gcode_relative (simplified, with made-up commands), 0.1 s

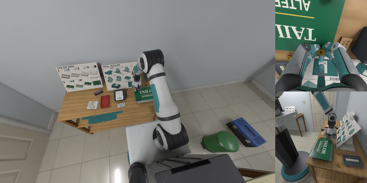R 625 58 870, 1 0 -100, 74 67 1, 20, tips 0 -18 147, 18 -5 146, 11 15 147, -10 15 147, -17 -6 147. Base. Head -11 55. Camera 14 174 1713, 56 -11 -82, -20 -98 0

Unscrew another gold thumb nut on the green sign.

G91 G1 X0.5 Y0.2 Z0.4 A-0.2 B0.1 C11.0 S4.7
M100 (middle) -1.0 -0.3 -0.9
